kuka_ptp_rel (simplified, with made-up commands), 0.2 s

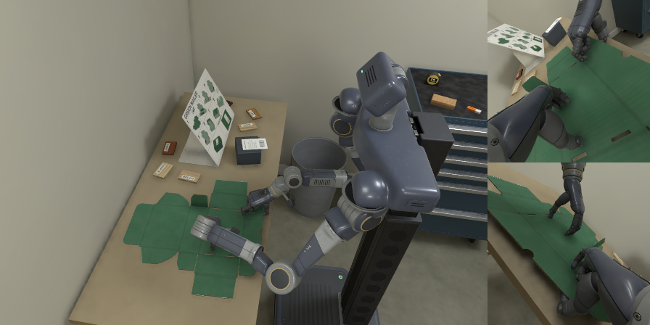R joints 24 -24 -34 113 -3 -46 -14, 387 -73 4, 18 6 -98, 94 29 19, 30, tips 17 16 107, 16 78 108, 6 43 74, -10 40 66, -22 39 59. L joints 25 49 -62 60 77 -74 -70, 524 64 17, 1 -1 -100, 0 100 -1, 73, tips 15 -3 125, 21 -91 125, 4 -91 125, -12 -92 122, -27 -92 108. Torso joints 599. Base. Camera 350 957 1241, 6 -73 -68, -99 -10 2

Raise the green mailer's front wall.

R: PTP_REL {A1 3.64, A2 -1.05, A3 -6.49, A4 -0.28, A5 -9.75, A6 0.18, A7 8.76}
R: GRIP(28.8)
L: GRIP(69.6)
